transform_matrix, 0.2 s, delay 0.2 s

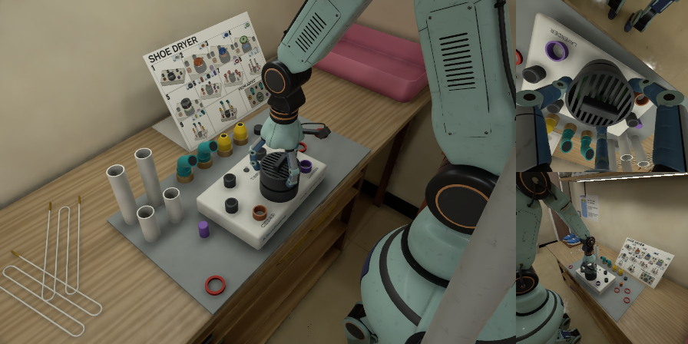R 360 -9 138, 0 0 -100, -3 100 0, 90, tips 0 -56 147, 44 25 146, -46 26 147. Base. Camera 2 531 756, 44 -56 -70, -78 -62 1
matrix: -0.999 -0.032 0.002 0.360 -0.032 0.999 -0.003 -0.009 -0.002 -0.003 -1.000 0.138; gripper: 0.090; thumb: 0.000 -0.056 0.147; index: 0.044 0.025 0.146; middle: -0.046 0.026 0.147
base: 0.000 0.000 0.000

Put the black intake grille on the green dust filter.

matrix: -0.654 0.757 0.002 0.363 0.757 0.654 0.000 -0.009 -0.002 0.002 -1.000 0.137; gripper: 0.076; thumb: 0.000 -0.036 0.145; index: 0.018 0.011 0.141; middle: -0.020 0.011 0.142
